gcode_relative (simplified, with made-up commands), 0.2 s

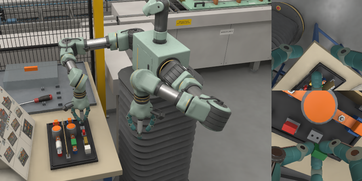R 424 -51 941, 0 -1 -100, -20 -98 1, 9, tips 0 -13 145, 12 6 146, -10 6 146. L 303 372 1156, 0 -1 -100, 51 86 -1, 48, tips 0 32 146, 28 -16 146, -28 -16 147. Base. Camera 777 1276 2027, -37 -75 -56, -90 43 3

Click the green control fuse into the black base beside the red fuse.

T1 G91 G1 X-0.4 Y1.1 Z-6.0 A0.0 B0.0 C0.0 S0.0
T2 G91 G1 X0.0 Y0.0 Z0.0 A0.0 B0.0 C0.0 S48.1
